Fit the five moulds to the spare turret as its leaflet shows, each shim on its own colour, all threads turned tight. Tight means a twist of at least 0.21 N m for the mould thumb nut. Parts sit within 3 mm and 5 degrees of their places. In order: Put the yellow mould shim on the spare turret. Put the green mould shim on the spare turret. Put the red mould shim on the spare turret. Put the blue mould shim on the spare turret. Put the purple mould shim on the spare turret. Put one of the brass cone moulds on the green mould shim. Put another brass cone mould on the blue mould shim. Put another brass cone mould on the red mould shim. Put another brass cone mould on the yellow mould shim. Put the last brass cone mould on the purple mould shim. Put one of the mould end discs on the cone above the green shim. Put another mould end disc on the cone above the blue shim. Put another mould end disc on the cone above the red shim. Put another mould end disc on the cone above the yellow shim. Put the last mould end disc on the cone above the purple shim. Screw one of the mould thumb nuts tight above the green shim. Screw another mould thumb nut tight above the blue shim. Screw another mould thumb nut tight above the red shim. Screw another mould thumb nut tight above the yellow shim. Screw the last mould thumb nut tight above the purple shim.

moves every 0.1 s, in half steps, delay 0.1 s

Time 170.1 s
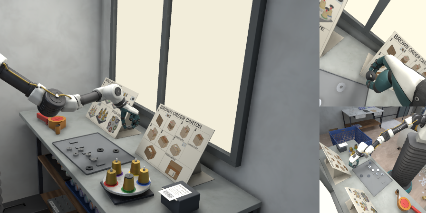C518 R471662666500600499586500551028t515524624i524567626m506567625r490543556l478542551e391614595

Rt500507499r500499502 B501498492
Ri500497500l501499501 B502495478
B502491461
B503488447
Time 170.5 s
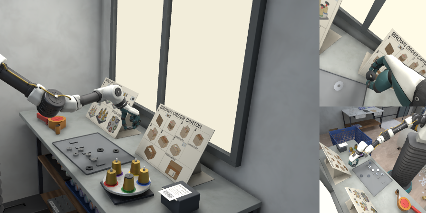C518 R473662661500600499587500549029t515524624i524567626m506567625r490542558l479541552e392614592

B503486437
B504485431
B504484428
B504485430
